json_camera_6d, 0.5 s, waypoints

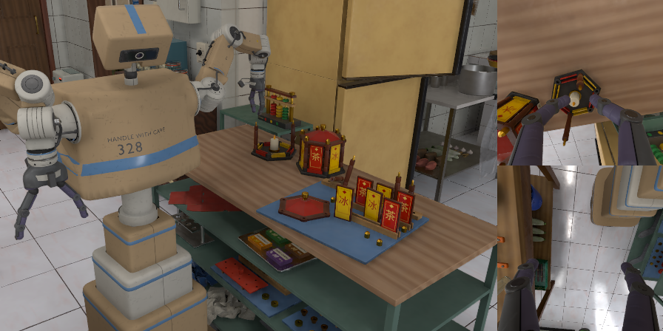R -443 129 1108, -1 92 38, 74 -25 63, 126, tips 0 -74 146, 0 74 147. L 34 -237 2116, -1 93 37, -46 -34 82, 29, tips 0 23 146, 0 -23 147. Base. Camera 790, 1 -92 -38
{"right": {"position": [-0.443, 0.129, 1.108], "rotation": [-0.676, -0.290, 0.677, 0.737, -0.250, 0.629], "gripper": 0.126, "thumb": [0.000, -0.074, 0.146], "index": [0.000, 0.074, 0.147]}, "left": {"position": [0.034, -0.237, 2.116], "rotation": [-0.888, 0.163, -0.431, -0.461, -0.337, 0.821], "gripper": 0.029, "thumb": [0.000, 0.023, 0.146], "index": [0.000, -0.023, 0.147]}, "base": [0.000, 0.000, 0.000]}

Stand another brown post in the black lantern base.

{"right": {"position": [-0.445, 0.130, 1.106], "rotation": [-0.676, -0.290, 0.677, 0.737, -0.253, 0.627], "gripper": 0.126, "thumb": [0.000, -0.074, 0.146], "index": [0.000, 0.074, 0.147]}, "left": {"position": [0.033, -0.239, 2.113], "rotation": [-0.888, 0.166, -0.429, -0.460, -0.338, 0.821], "gripper": 0.029, "thumb": [0.000, 0.023, 0.146], "index": [0.000, -0.023, 0.147]}, "base": [0.000, 0.020, 0.000]}
